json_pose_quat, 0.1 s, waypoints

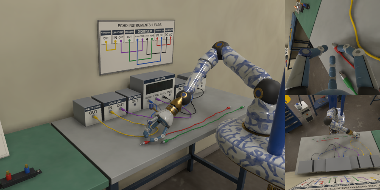R 399 365 899, 9 80 -59, -5 -59 -81, 31, tips 0 -23 146, 20 12 147, -20 12 146. Base. Camera -330 1025 1435, 72 -61 -33, -64 -77 2
{"arm": {"position": [0.399, 0.365, 0.899], "rotation": [0.451, -0.891, 0.043, -0.028], "gripper": 0.031, "thumb": [0.000, -0.023, 0.146], "index": [0.020, 0.012, 0.147], "middle": [-0.020, 0.012, 0.146]}, "base": [0.000, 0.000, 0.000]}

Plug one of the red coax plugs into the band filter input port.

{"arm": {"position": [0.399, 0.370, 0.893], "rotation": [0.452, -0.891, 0.046, -0.030]}}
